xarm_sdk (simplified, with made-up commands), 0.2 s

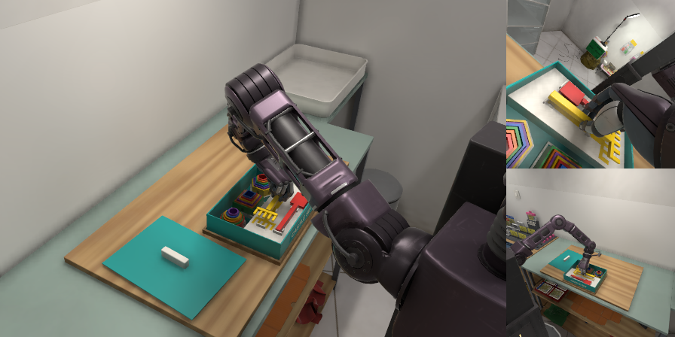R -136 -502 91, 0 1 -100, -27 96 1, 7, tips 13 27 105, 20 47 106, 6 47 106, -8 36 47, -18 35 43. Base. Camera 543 11 773, -61 -54 -58, -69 72 5
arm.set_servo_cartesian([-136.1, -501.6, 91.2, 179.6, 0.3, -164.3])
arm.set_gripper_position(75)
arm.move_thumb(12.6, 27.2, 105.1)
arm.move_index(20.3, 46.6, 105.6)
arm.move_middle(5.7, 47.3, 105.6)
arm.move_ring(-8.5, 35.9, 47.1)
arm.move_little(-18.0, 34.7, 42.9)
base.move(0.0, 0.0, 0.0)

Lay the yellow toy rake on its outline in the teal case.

arm.set_servo_cartesian([-135.9, -500.9, 89.9, 179.7, 0.1, -165.0])
arm.set_gripper_position(0)
arm.move_thumb(15.2, 43.2, 100.1)
arm.move_index(18.9, 39.3, 102.5)
arm.move_middle(5.1, 40.2, 102.6)
arm.move_ring(-8.5, 36.0, 47.0)
arm.move_little(-17.8, 34.7, 42.9)
